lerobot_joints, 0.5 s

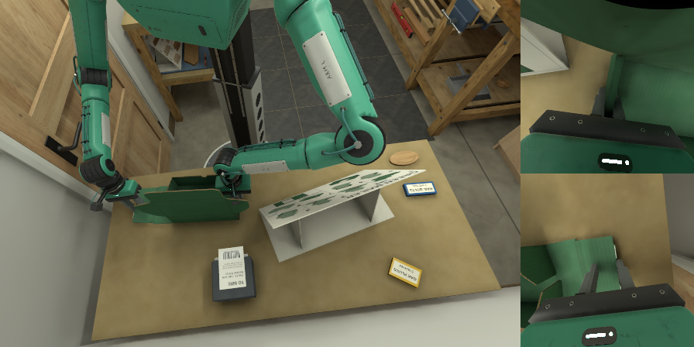R joints 16 23 -40 90 34 -73 15, 525 -136 21, 15 24 -96, 37 -92 -17, 34. L joints 47 43 -103 109 32 -68 107, 390 198 20, 15 6 -99, 36 -93 0, 9. Torso joints 925. Base. Camera 668 437 876, -42 -20 -89, -33 94 -6
{"right_j1.pos": 16.3, "right_j2.pos": 23.0, "right_j3.pos": -40.0, "right_j4.pos": 89.7, "right_j5.pos": 34.1, "right_j6.pos": -73.3, "right_j7.pos": 14.5, "right_grip.pos": 31, "left_j1.pos": 47.5, "left_j2.pos": 43.1, "left_j3.pos": -103.2, "left_j4.pos": 109.2, "left_j5.pos": 32.3, "left_j6.pos": -67.5, "left_j7.pos": 106.5, "left_grip.pos": 8, "t1.pos": 924.7, "forward.pos": 0.0, "left.pos": 0.0, "turn_left.pos": 0.0}

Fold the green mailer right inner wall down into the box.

{"right_j1.pos": 17.3, "right_j2.pos": 23.5, "right_j3.pos": -37.9, "right_j4.pos": 91.3, "right_j5.pos": 43.7, "right_j6.pos": -76.6, "right_j7.pos": 11.6, "right_grip.pos": 30, "left_j1.pos": 46.7, "left_j2.pos": 42.6, "left_j3.pos": -103.5, "left_j4.pos": 107.8, "left_j5.pos": 31.7, "left_j6.pos": -66.4, "left_j7.pos": 106.7, "left_grip.pos": 0, "t1.pos": 923.8, "forward.pos": -0.1, "left.pos": 0.0, "turn_left.pos": 0.0}
